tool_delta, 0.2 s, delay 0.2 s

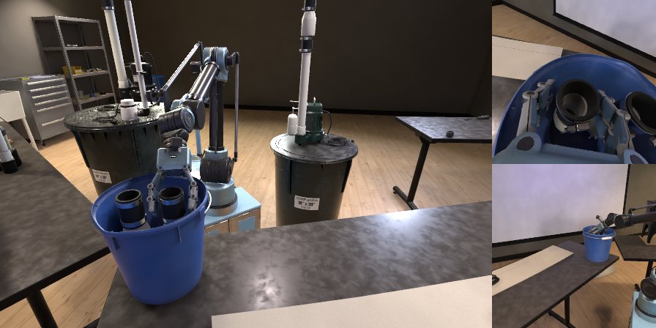R -188 368 557, 8 63 -77, -99 0 -10, 79. Camera 612, -1 41 91, 100 1 0

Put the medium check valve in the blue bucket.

R528500438
